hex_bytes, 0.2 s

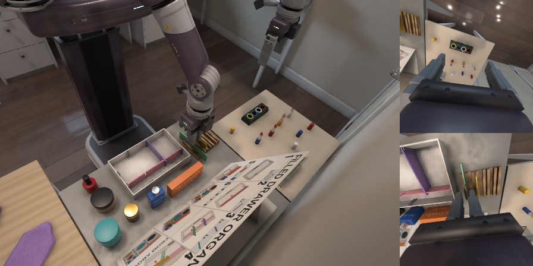R 50 570 420, 0 100 0, 70 0 71, 17. L 279 398 646, 1 100 0, 65 0 76, 94. Base. Camera 645, 9 79 61, 99 -12 0

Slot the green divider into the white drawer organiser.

7FC8058E87EF7FA80FD23800800800800800800000800800800
